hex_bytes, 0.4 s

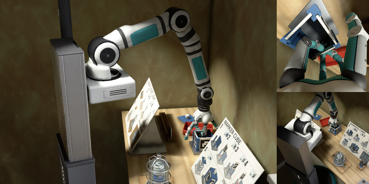R 318 927 1687, 0 100 9, -9 -9 99, 2, tips 0 -9 132, 89 -29 145, 6 7 133, -6 7 133, -89 -29 145. Base. Camera 994, -1 38 93, 100 2 0

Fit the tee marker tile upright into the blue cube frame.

800800800800800800EDE8006EA8C18008008008848EA8AD74C8F68E1800800800800800800
